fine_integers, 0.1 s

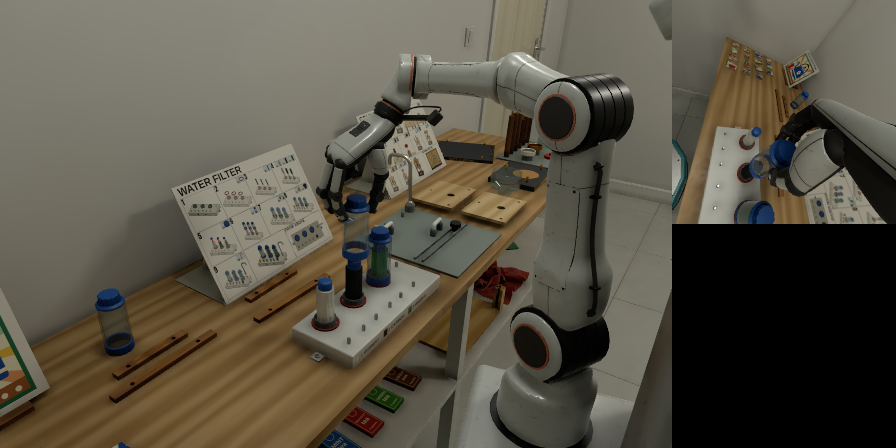R 480 -184 1048, 0 -1 -100, 70 72 0, 49, tips 22 30 176, 34 101 178, 8 100 178, -14 60 80, -31 60 72. Base. Camera 121 780 1517, 35 -83 -44, -92 -39 0
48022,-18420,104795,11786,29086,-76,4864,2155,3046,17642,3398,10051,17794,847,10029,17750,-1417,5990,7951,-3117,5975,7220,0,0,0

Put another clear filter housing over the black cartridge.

48092,-18342,104047,11786,29083,-70,3413,2376,5742,17028,3241,8660,17500,810,8738,17359,-1435,6022,7913,-3062,5973,7221,-3,9,0
